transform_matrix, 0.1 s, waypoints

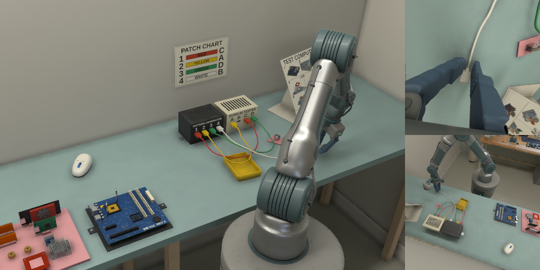R 465 -361 861, 23 6 -97, 94 25 24, 16. Base. Camera -843 512 1909, 79 -25 -56, -29 -96 2
matrix: -0.256 0.940 0.227 0.465 0.967 0.249 0.060 -0.361 0.000 0.235 -0.972 0.861; gripper: 0.016
base: 0.000 0.000 0.000

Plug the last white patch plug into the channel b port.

matrix: -0.489 0.832 0.264 0.481 0.864 0.502 0.018 -0.345 -0.117 0.237 -0.964 0.921; gripper: 0.000
base: 0.000 0.000 -0.001
